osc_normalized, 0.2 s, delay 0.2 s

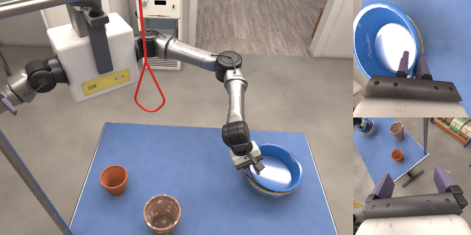R 310 -388 338, 73 38 -57, 42 -90 -6, 94. L 714 286 85, 44 23 -87, -27 -89 -37, 18. Base. Camera 1053 -220 924, -60 35 -72, 51 86 0

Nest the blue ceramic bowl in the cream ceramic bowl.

[0.000, 0.000, 0.000, 0.000, 0.000, 0.000, -1.00, -0.017, -0.046, 0.116, 0.000, 0.000, 0.000, 0.60, 0.000, 0.000, 0.000]
